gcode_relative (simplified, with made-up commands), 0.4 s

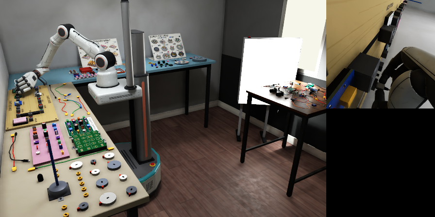R 674 -292 892, 92 6 -39, -7 100 1, 4, tips 24 48 155, 26 83 157, 9 64 89, -14 61 79, -31 60 72. Base. Camera 519 1828 1516, -41 -83 -39, -89 45 -2

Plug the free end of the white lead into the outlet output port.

G91 G1 X-4.7 Y-0.1 Z2.3 A0.1 B0.3 C-0.2 S6.5
M100 (thumb) 0.7 -1.5 -0.6
M100 (index) -0.3 2.3 -0.3
